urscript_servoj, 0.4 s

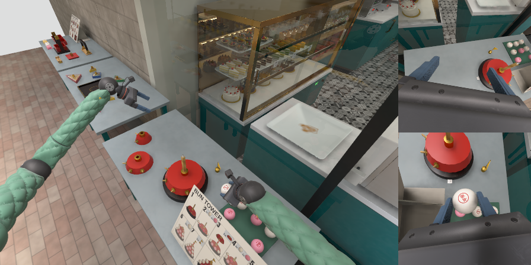R joints 89 52 -101 115 -101 41 -20, 759 -112 221, 32 53 -79, 95 -16 28, 54. L joints 46 49 -19 90 -98 75 -27, 913 456 373, 54 -54 -64, -71 -71 0, 110. Torso joints 733. Base. Camera 313 -254 998, 61 39 -69, 53 -85 -1
servoj([1.5489, 0.9045, -1.7648, 2.0064, -1.7620, 0.7234, -0.3404]) # right
rq_move(130) # right
servoj([0.8032, 0.8639, -0.3338, 1.5715, -1.7065, 1.3159, -0.4762]) # left
rq_move(0) # left
set_torso([0.733])
set_base([0.000, 0.000, 0.0000])

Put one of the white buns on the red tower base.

servoj([1.6103, 0.7222, -1.7494, 2.0477, -2.1027, 0.9229, 0.0492]) # right
rq_move(153) # right
servoj([0.8034, 0.8642, -0.3336, 1.5726, -1.7066, 1.3161, -0.4752]) # left
